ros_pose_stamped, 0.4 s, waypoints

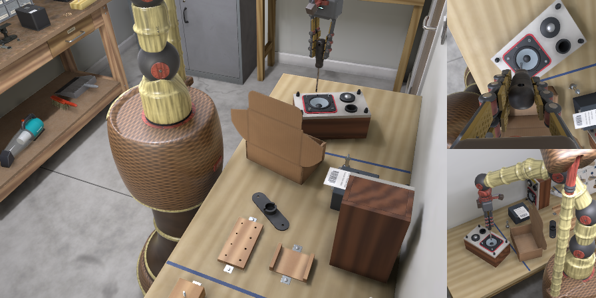R 459 299 306, 0 -1 -100, 96 -27 0, 29. Base. Camera 692 -876 935, -35 66 -66, 91 41 -7
pose: {position: {x: 0.4590, y: 0.2990, z: 0.3060}, orientation: {x: 0.796, y: 0.606, z: -0.004, w: 0.005}}
gripper: {position: 0.0291}
base: {forward: 0.0000, left: 0.0000, turn_left: 0.000}

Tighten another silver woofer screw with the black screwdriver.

pose: {position: {x: 0.4427, y: 0.3060, z: 0.3029}, orientation: {x: 0.483, y: 0.875, z: -0.006, w: -0.002}}
gripper: {position: 0.0208}
base: {forward: 0.0006, left: 0.0008, turn_left: -0.001}
